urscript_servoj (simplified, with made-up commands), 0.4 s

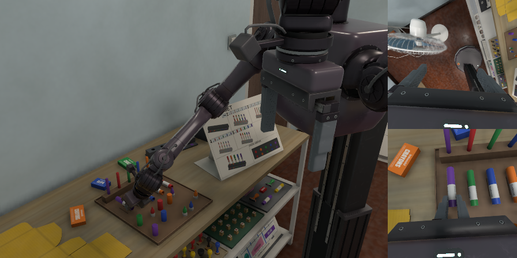R joints 30 27 -56 61 -11 -68 116, 561 -313 846, 29 -52 -80, -87 -49 0, 17. L joints -2 144 19 105 -84 55 119, 397 346 1416, 0 0 -100, 0 -100 0, 110. Torso joints 922. Base. Camera 670 701 1647, -30 -84 -44, -94 34 -1
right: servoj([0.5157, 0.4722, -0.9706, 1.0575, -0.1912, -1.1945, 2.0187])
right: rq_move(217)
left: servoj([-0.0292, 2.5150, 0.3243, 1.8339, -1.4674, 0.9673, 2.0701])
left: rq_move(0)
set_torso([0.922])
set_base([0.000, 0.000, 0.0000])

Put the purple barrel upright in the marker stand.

right: servoj([0.4069, 0.5794, -0.5816, 1.3504, -0.4836, -1.3677, 1.8525])
right: rq_move(255)
left: servoj([-0.0303, 2.5154, 0.3247, 1.8333, -1.4669, 0.9673, 2.0705])
